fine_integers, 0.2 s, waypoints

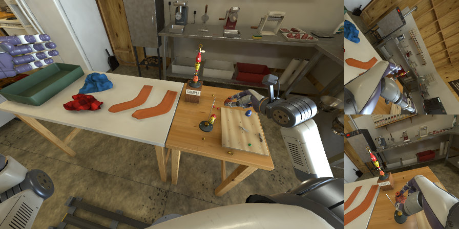R 457 -374 1029, 58 51 -64, 66 -75 0, 13, tips 15 27 124, 15 65 125, 7 45 64, -10 42 58, -21 41 53. L 479 182 1299, -4 -100 7, -98 5 20, 96, tips 15 12 123, 21 -106 124, 4 -106 125, -13 -107 122, -28 -104 102. Camera 127 -22 1386, 66 -19 -73, -27 -96 0
45712,-37415,102896,-24343,-9142,-11386,1282,1529,2729,12423,1508,6523,12529,688,4500,6448,-999,4214,5792,-2130,4148,5252,47920,18161,129938,12138,-10349,10568,9600,1501,1196,12309,2112,-10563,12425,398,-10617,12531,-1257,-10692,12153,-2815,-10436,10223

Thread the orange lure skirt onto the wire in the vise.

49048,-35331,104996,-23959,-9718,-11205,0,1506,3535,12237,1608,5766,12350,687,4502,6440,-1048,4155,5835,-2082,4154,5235,47915,18166,129932,12159,-10330,10597,9600,1501,1195,12309,2112,-10563,12425,398,-10616,12531,-1257,-10692,12153,-2815,-10436,10223
